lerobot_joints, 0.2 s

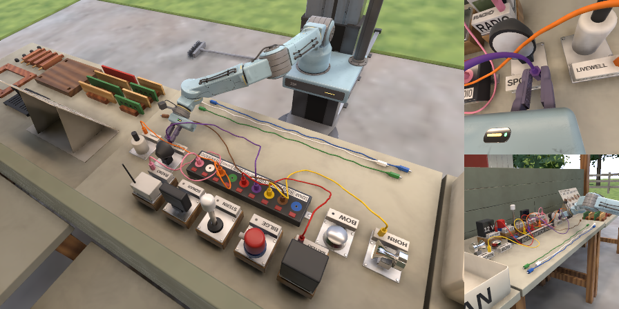R joints -1 78 -66 68 -25 -65 -76, 813 -294 59, 89 -4 -45, -4 -100 1, 15. Torso joints 449. Camera 1246 317 768, -51 -38 -77, -51 86 -9
{"j1.pos": -1.0, "j2.pos": 78.0, "j3.pos": -65.6, "j4.pos": 68.4, "j5.pos": -24.5, "j6.pos": -64.6, "j7.pos": -76.3, "grip.pos": 21, "t1.pos": 448.7}

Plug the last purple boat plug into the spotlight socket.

{"j1.pos": -0.8, "j2.pos": 78.6, "j3.pos": -65.5, "j4.pos": 68.0, "j5.pos": -24.9, "j6.pos": -64.3, "j7.pos": -76.2, "grip.pos": 0, "t1.pos": 448.3}
